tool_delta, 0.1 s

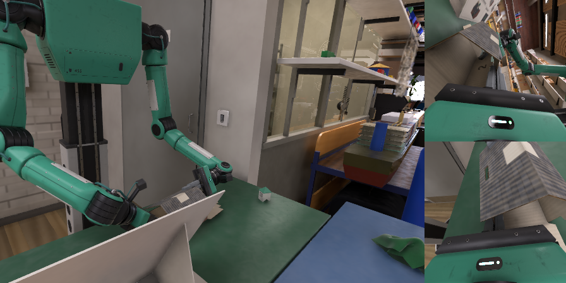R -163 452 701, 45 57 69, 83 2 -56, 1. L -69 386 800, -66 8 -74, -41 -87 27, 1. Base. Camera 488, 2 24 97, 100 -7 0

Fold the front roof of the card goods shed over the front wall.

R500500500500500500499 L499498500501500503499 B500500500
